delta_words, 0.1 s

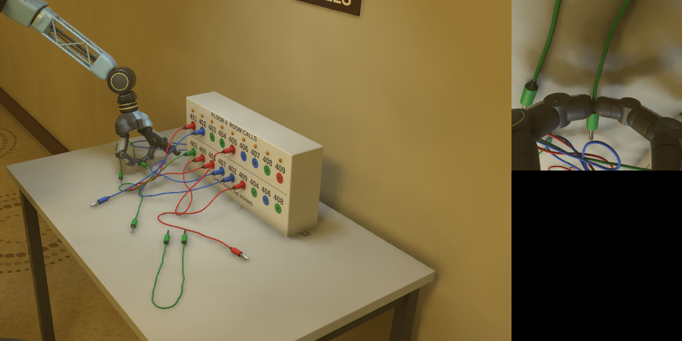R -347 860 1830, 21 96 -19, 79 -6 61, 0, tips 0 -15 158, 30 118 163, 0 7 160, -30 118 163. Base. Camera 888, 1 43 90, 100 -3 0

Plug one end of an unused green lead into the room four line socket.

R up 21 tipaway 0t500504498i500492506m500494497r500492506
